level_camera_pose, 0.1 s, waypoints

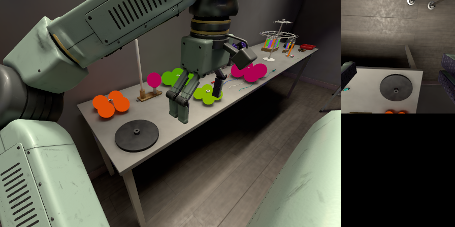R 65 202 294, 0 100 0, -74 0 -67, 120. Base. Head -42 37. Camera 573, 0 60 80, 100 0 0
R516551323500600500426500433120 B500500500 E500500

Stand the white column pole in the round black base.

B538464496
